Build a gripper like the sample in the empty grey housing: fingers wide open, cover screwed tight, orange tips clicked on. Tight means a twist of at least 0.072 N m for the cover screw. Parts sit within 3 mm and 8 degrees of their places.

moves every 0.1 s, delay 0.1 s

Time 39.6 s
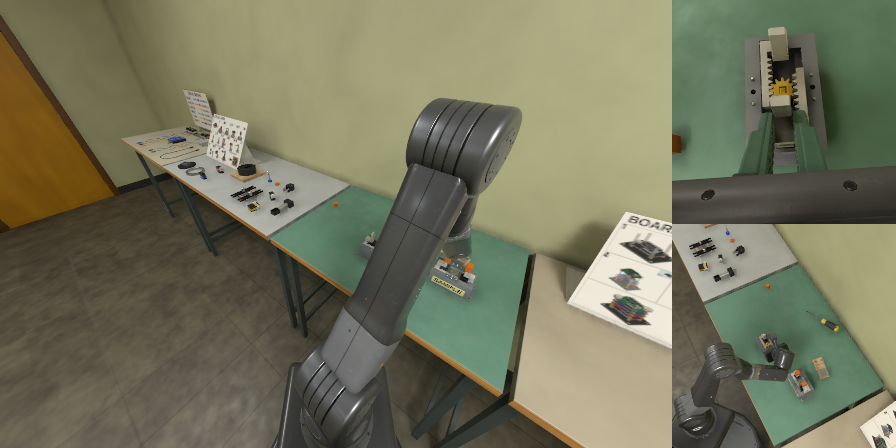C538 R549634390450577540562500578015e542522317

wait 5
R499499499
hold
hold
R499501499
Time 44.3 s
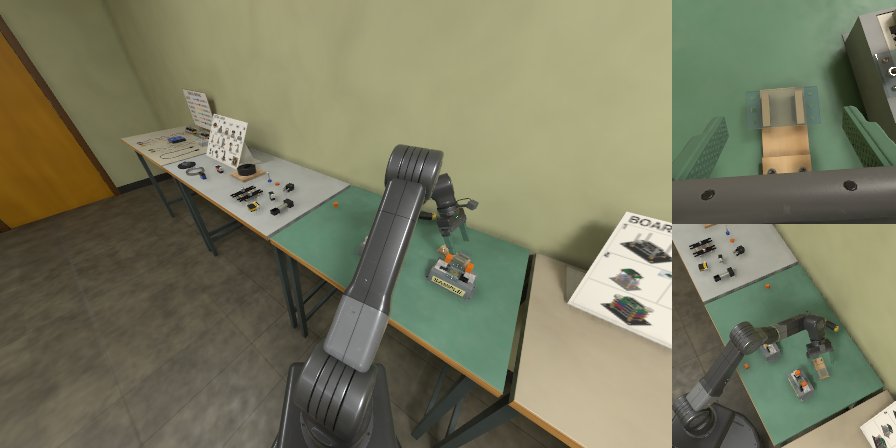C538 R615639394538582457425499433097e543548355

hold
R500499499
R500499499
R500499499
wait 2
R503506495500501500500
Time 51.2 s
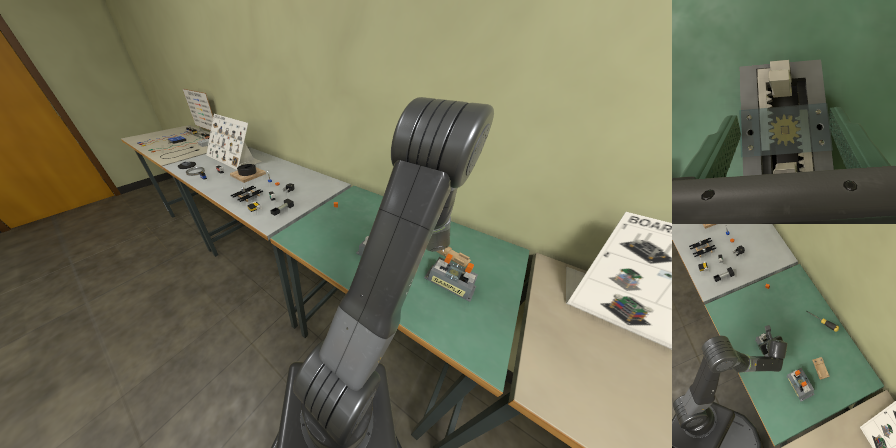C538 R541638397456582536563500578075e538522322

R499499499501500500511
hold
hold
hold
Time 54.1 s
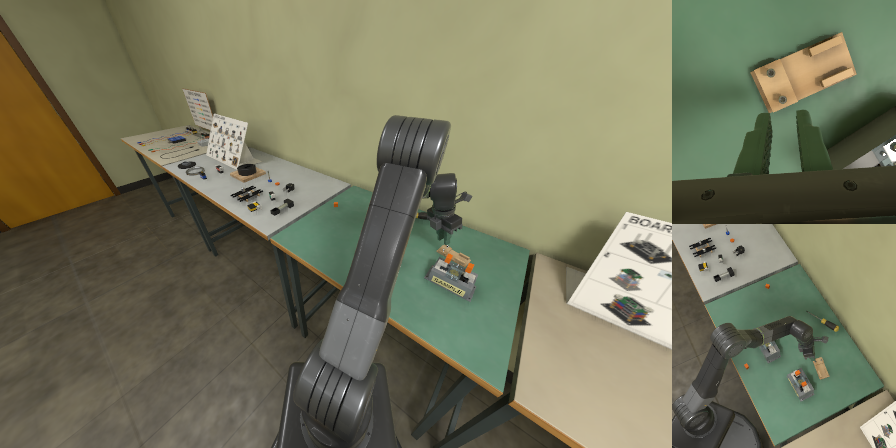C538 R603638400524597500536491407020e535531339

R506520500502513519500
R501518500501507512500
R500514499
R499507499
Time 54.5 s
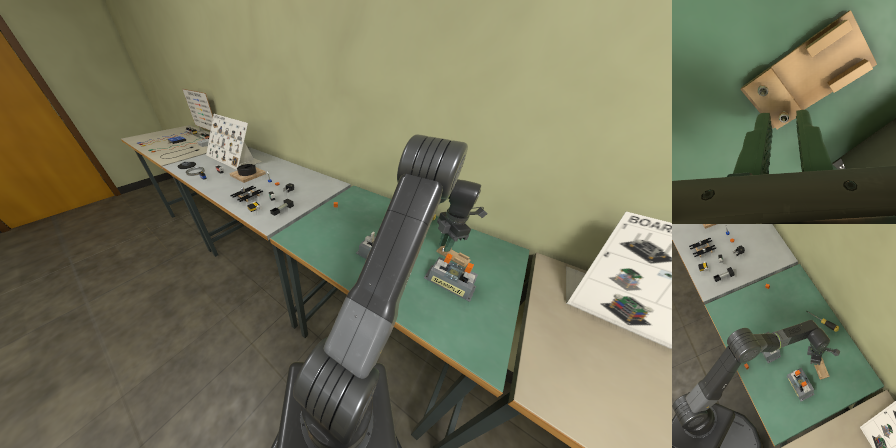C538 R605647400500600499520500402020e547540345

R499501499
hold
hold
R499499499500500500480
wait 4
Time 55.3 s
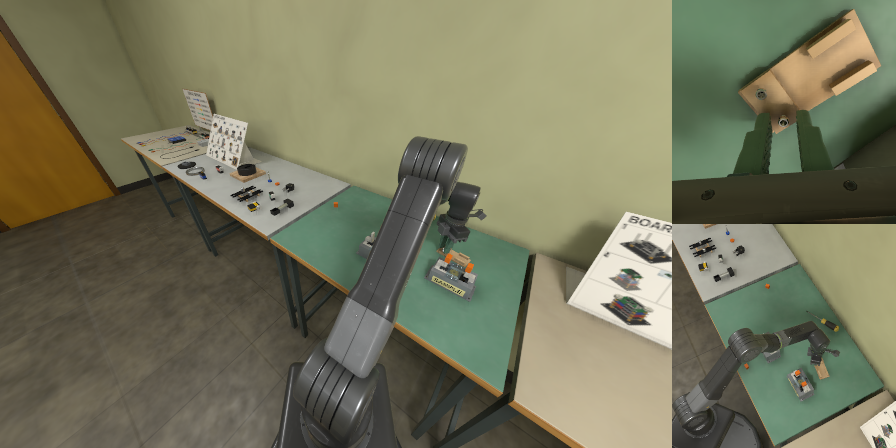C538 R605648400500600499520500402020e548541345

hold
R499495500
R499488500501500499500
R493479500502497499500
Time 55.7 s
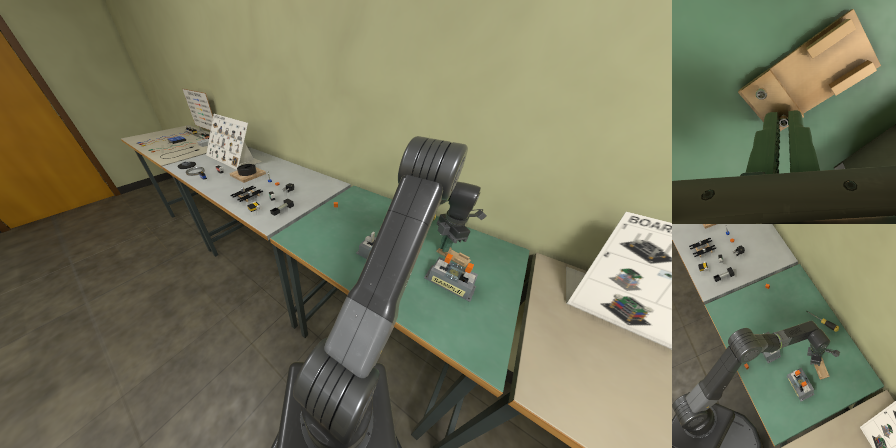C538 R605647400500600499520499402008e547541345

R480472500502491499500
R467472500502486498500
R459476500501483499500
R456482500500481500500
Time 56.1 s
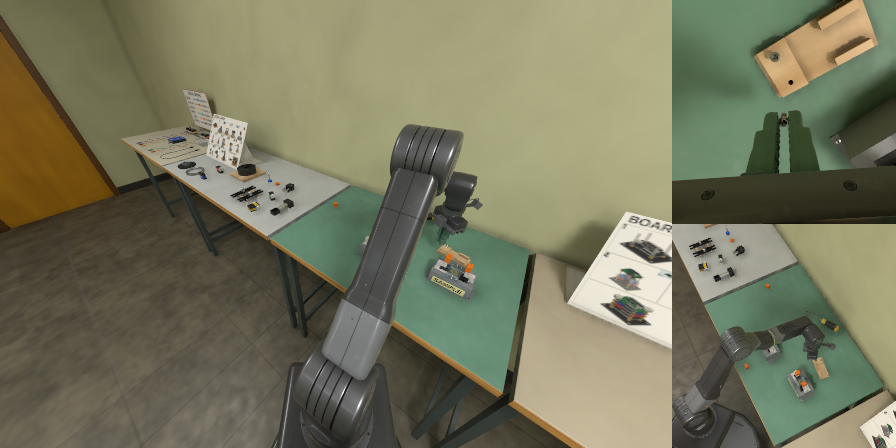C538 R597637401502600503532502405008e540534340

R455486500500481500500
R455489500500481500500
R456491500500481500500
R456493500500481500500
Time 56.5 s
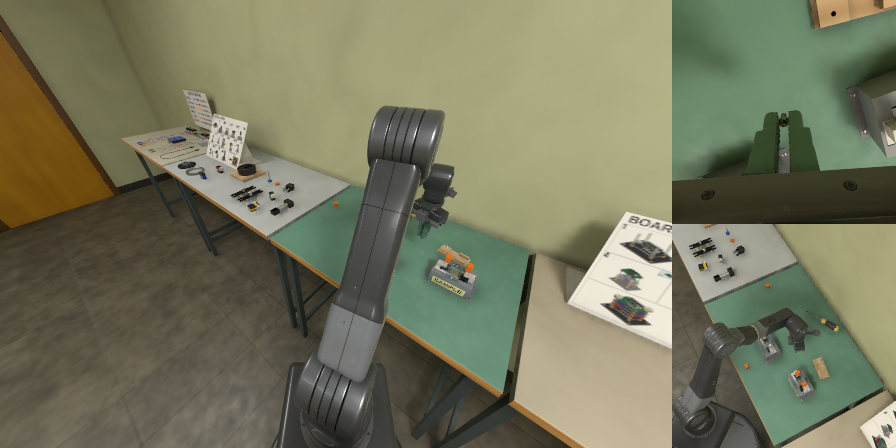C538 R576630401502600503561501421008e527525334

R456494500500481500500
R457496499499481500500
R458500499499482500500
R463506500499484501500
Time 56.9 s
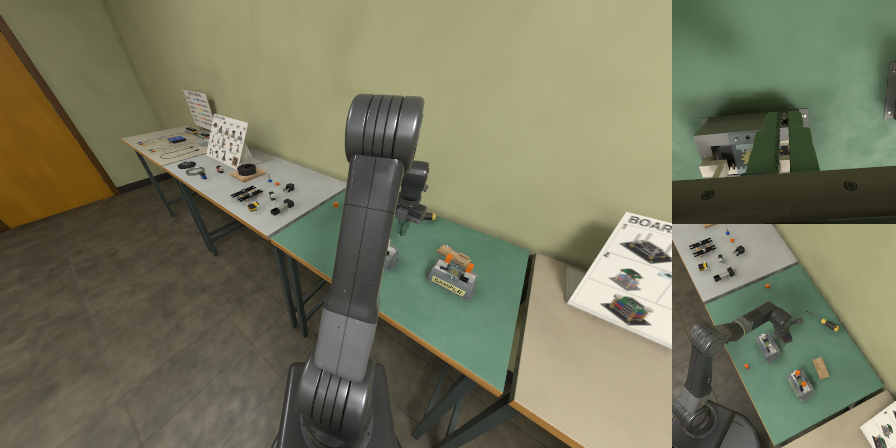C538 R560629401502600503579501439008e520522331

R472513499498487501500
R483514499498491501500
R493507499
R499501499
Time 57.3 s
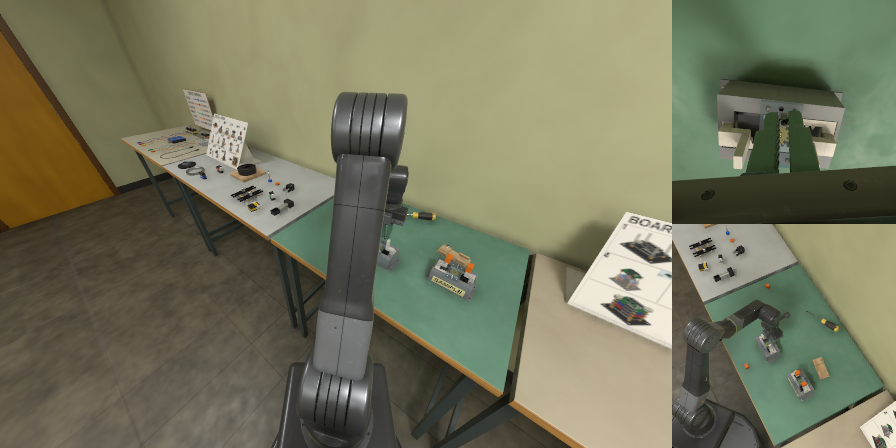C538 R547633401500600500590500456008e515522332

hold
hold
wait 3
R500500499
hold
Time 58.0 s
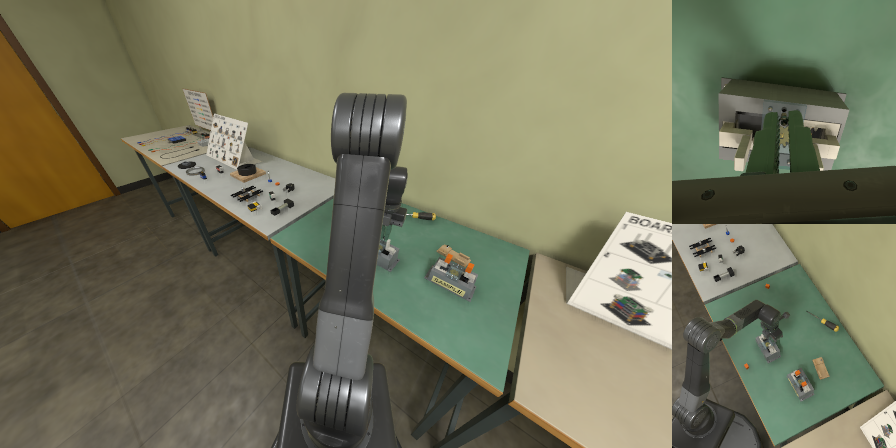C538 R547634401500600500590500456008e515522332

hold
hold
R499502499
R499506499
R500507499
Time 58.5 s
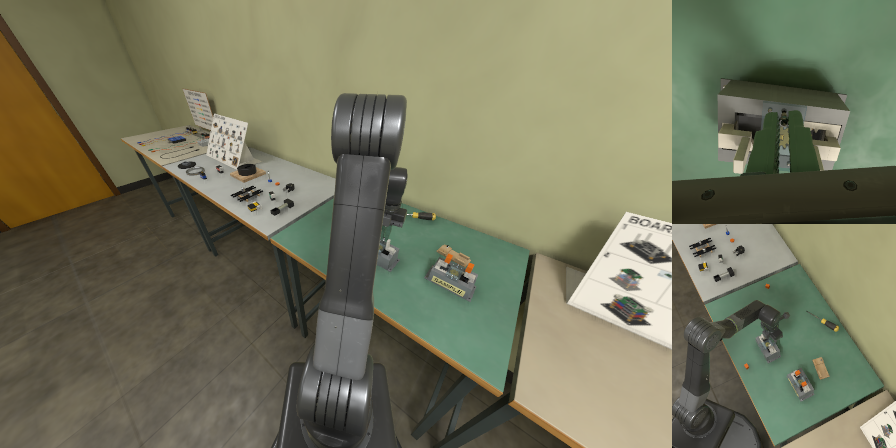C538 R547635401500600500590500456008e515522332

R500506499
hold
R499501499
hold
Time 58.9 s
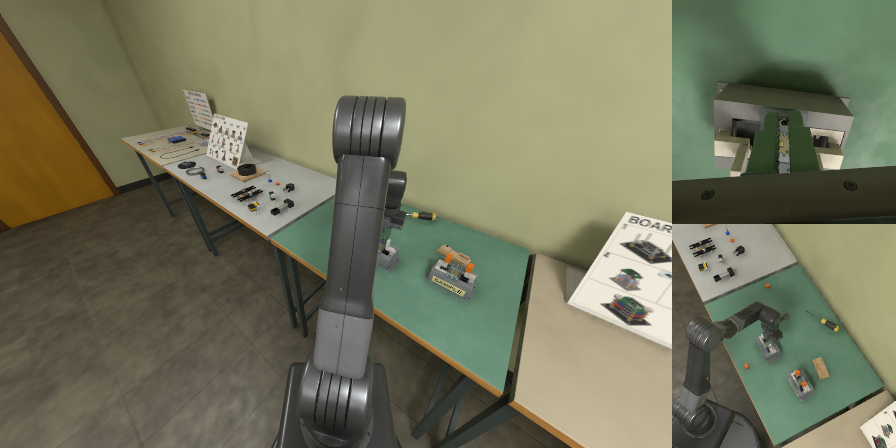C538 R547637401500600500590500456008e516523334

hold
R500500499
R500502499500504500500
R500502499500523500500
R500502499500544500500
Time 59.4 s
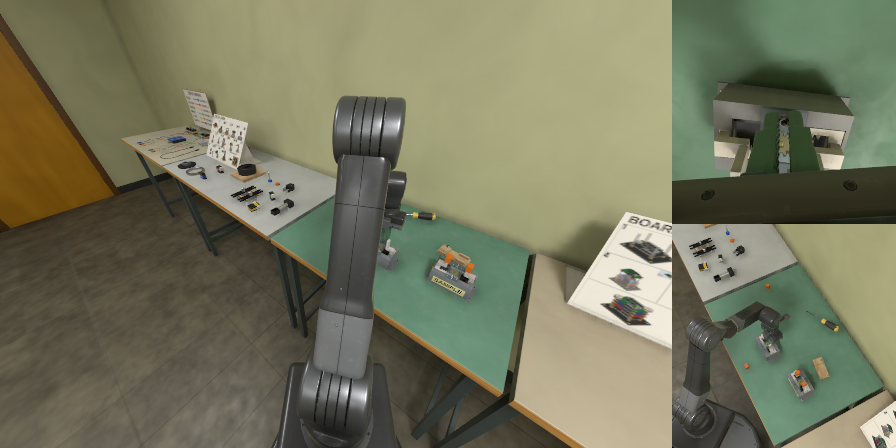C538 R547637401500600500589500454008e516523334

R500502499500553500500
R500502499500555500500
R500502499500556500500
R500502499500556500500
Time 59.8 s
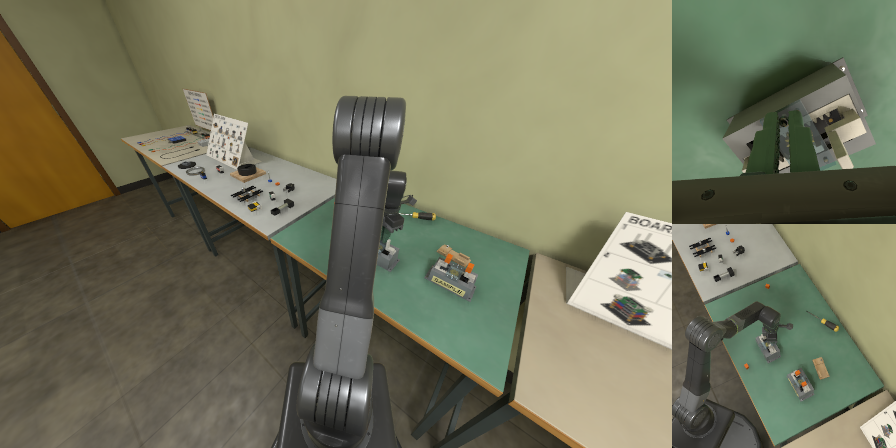C538 R547638401500600500536500407008e516523334

R500502499500555500500
R500502499500555500500
R500502499500556500500
R500502499500556500500
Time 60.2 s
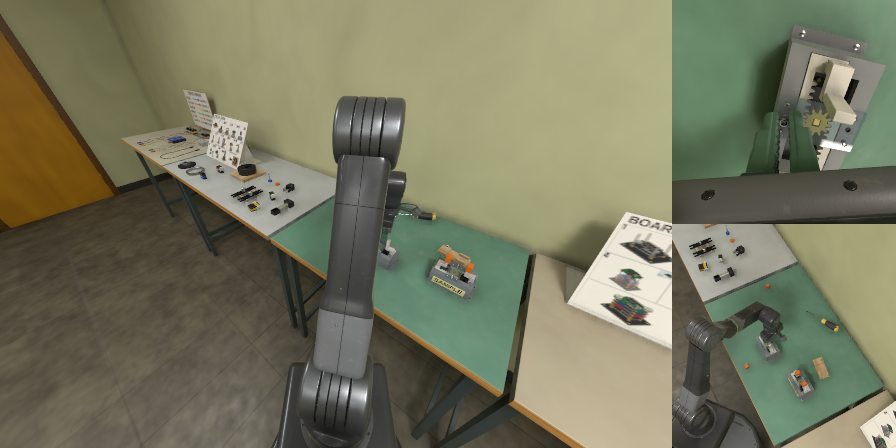C538 R547638402500600500455500411008e516523334

R500502499500556500500
R500502499500555500500
R500502499500555501500
R500502499500556501500
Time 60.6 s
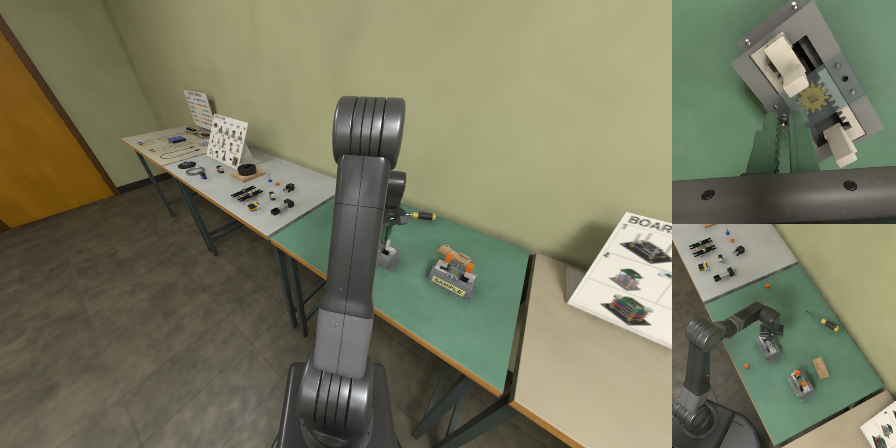C538 R547638402500600500401500483008e516523334

R500502499500556500500
R499502499500555500500
R499502499500555500500
R499501499500556500500
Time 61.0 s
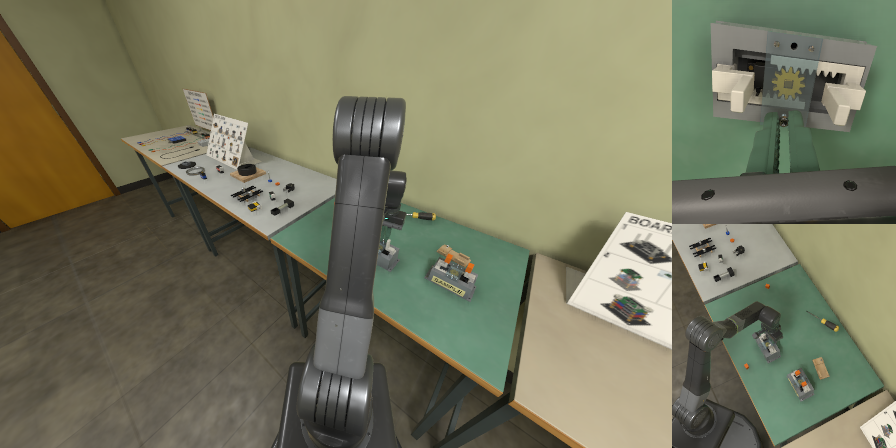C538 R547638402500600500421500562008e516523334

R499501499500556500500
R499501499500556500500
R499501499500556500500
R499501499500555500500
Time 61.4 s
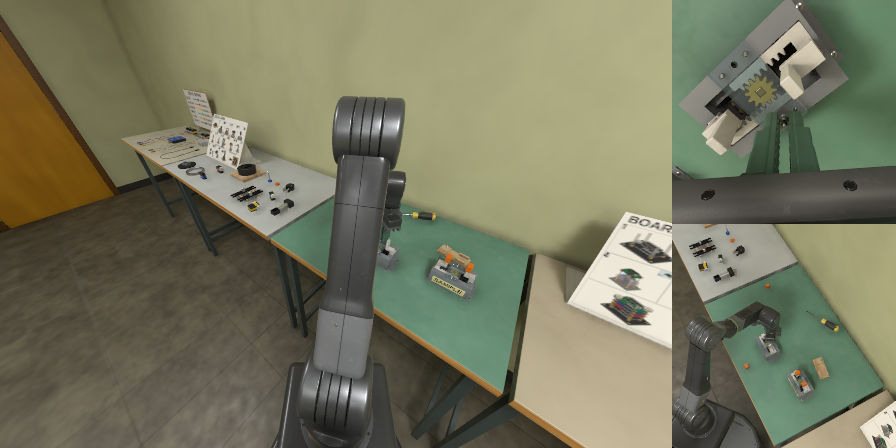C538 R547638401501600500483500599008e516523334

R499501499501555500500
R499501499501556500500
R499501499500556501500
R499501499500555501500
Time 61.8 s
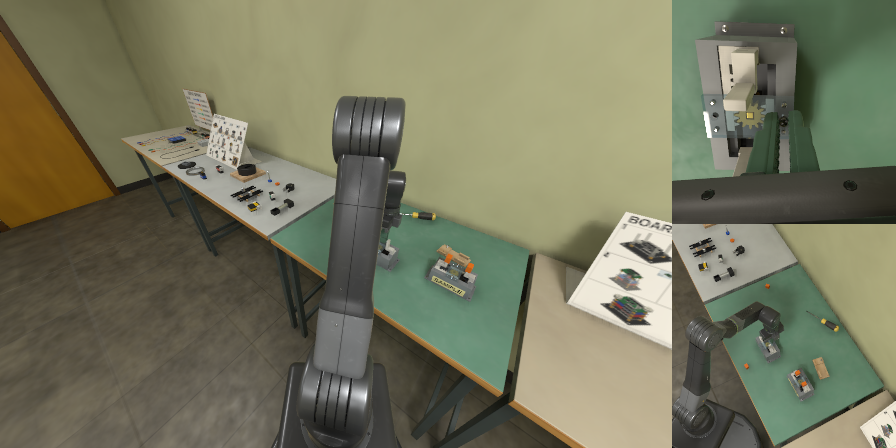C538 R547638401501600500562500579008e516523334

R499501499500555500500
R499501499500552500500
R499501499500533500500
hold
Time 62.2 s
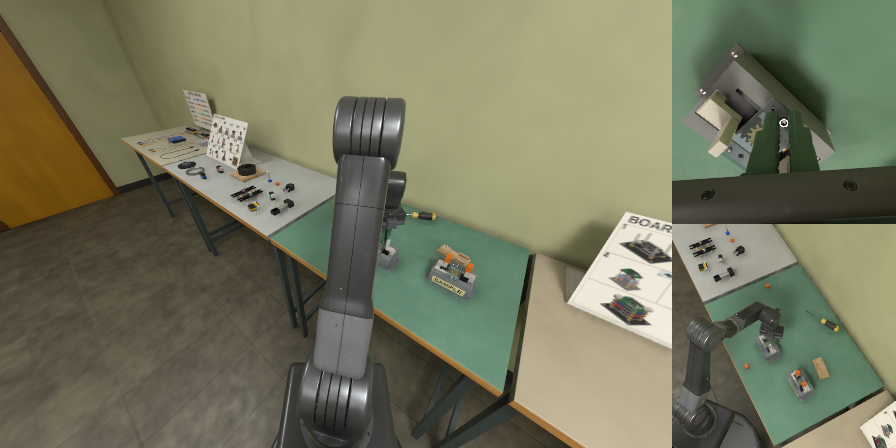C538 R547638401500600500600500510008e516523334

R499501499500502500500
hold
R499501499500500500510
hold
hold
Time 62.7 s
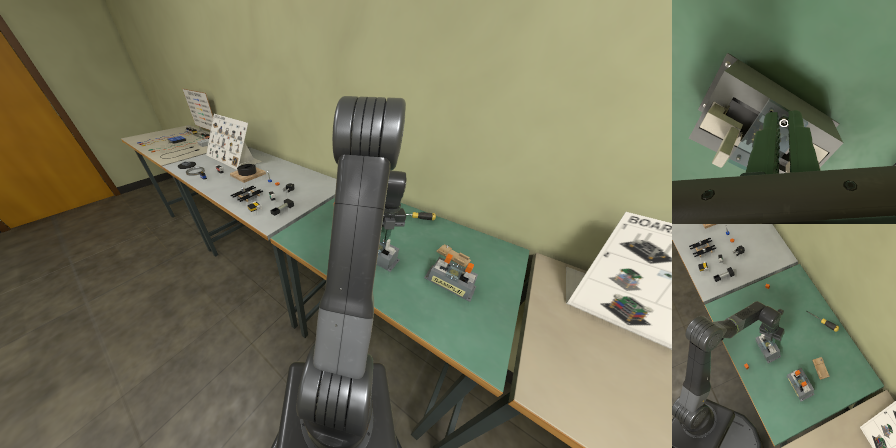C538 R547638401500600500600500499008e516523334

hold
hold
hold
R500499499500496500500
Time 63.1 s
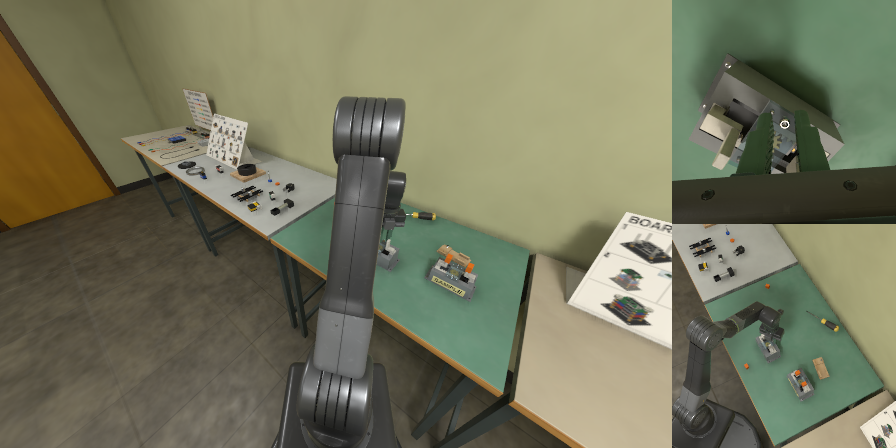C538 R547638401500600500600500499018e516523335

R500499499500477500500
R500499499501457500500
R500499499501447500500
R500499499500445500500
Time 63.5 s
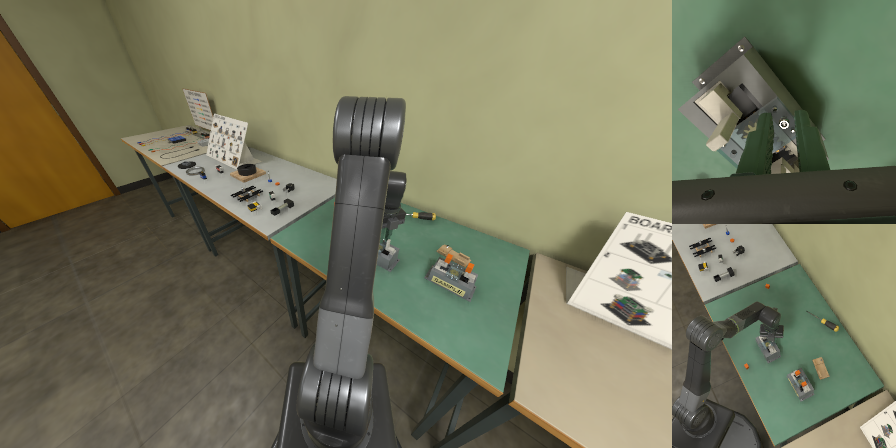C538 R547638401500600500591500542018e516523334

R499500499500444500500
R499500499500444500500
R500499499500445500500
R500499499500445500500
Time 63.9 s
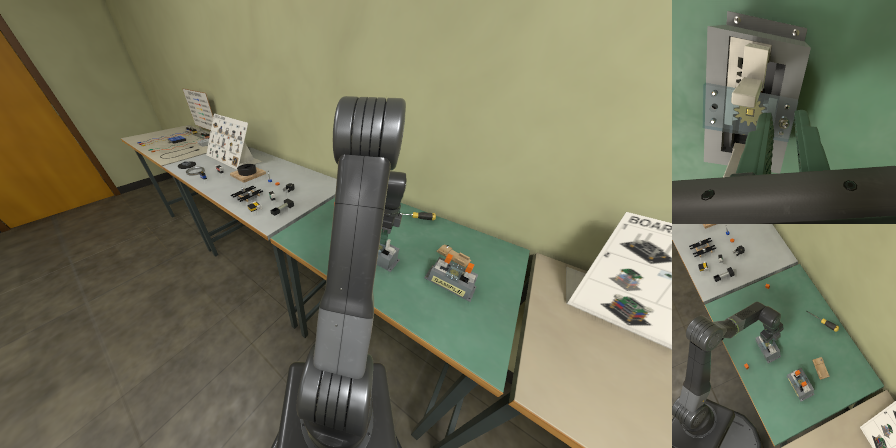C538 R547638401500600500529500596018e516523334

R499500499500445500500
R499499499500445500500
R500499499500445500500
R500499499500445500500
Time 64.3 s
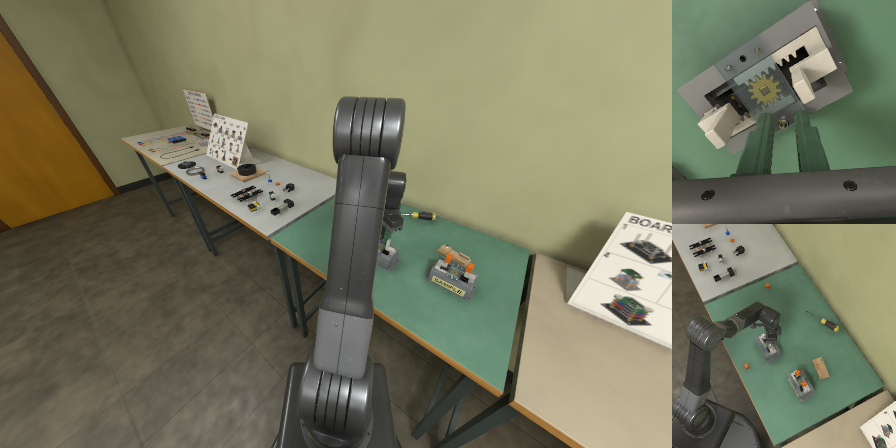C538 R547638401500600500448500586018e516523335

R500500499500445500500
R499500499500445500500
R499499499500445500500
R499499499500444500500
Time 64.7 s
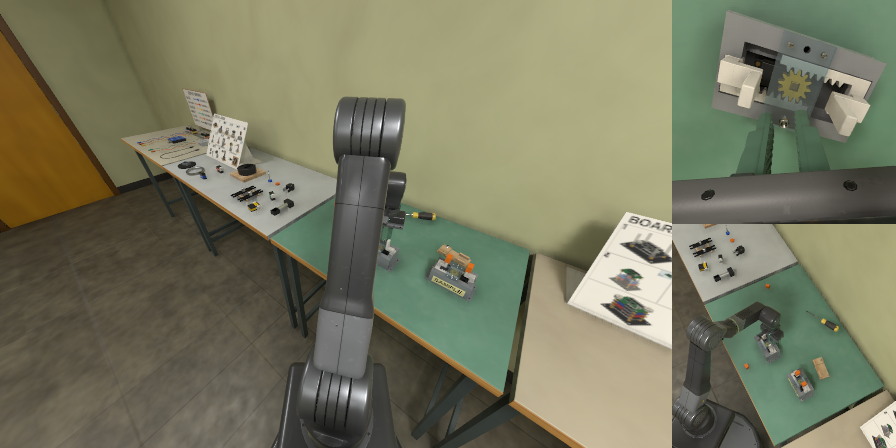C538 R547638401500600500402500519018e516523335

R500499499501444500500
R500499499501445500500
R500499498500445500500
R500499499500445499500
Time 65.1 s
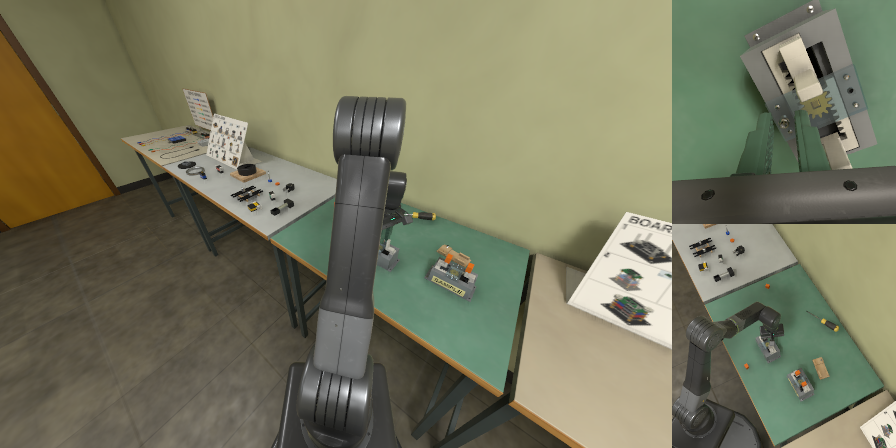C538 R547638401500600500427500432018e516523334

R500500499500445499500
R499499499500445500500
R499499499500445500500
R500499499500445500500
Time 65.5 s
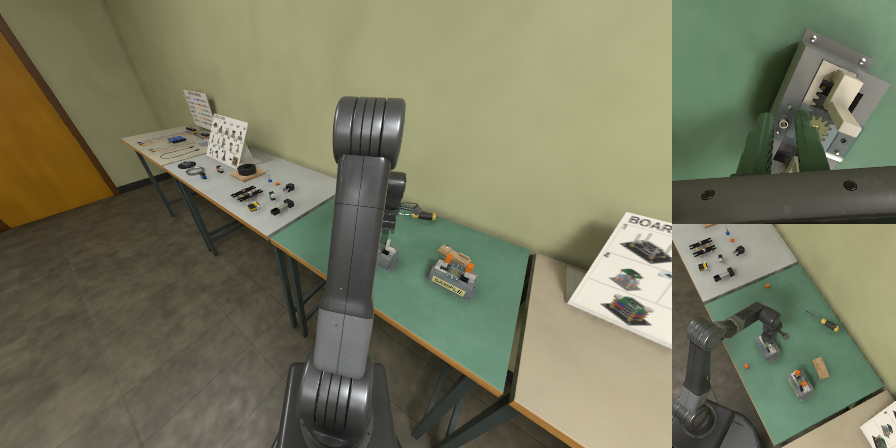C538 R547638401500600500502500400018e516523334

R500499499500444500500
R500500499500445500500
R499500499500445500500
R499499499500448500500
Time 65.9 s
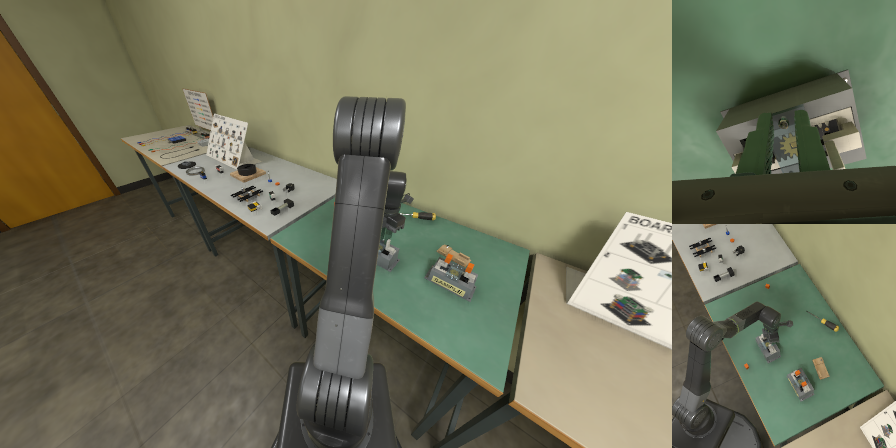C538 R547638401500600500576500435018e516523335

R499499499500468500500
R500499499501489500500
hold
R500499499500500500483
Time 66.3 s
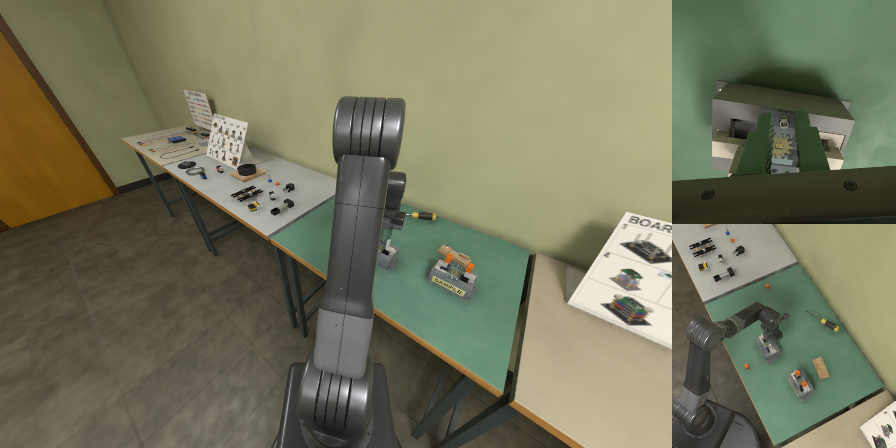C538 R547638401500600500591500459018e516523334

hold
hold
hold
hold
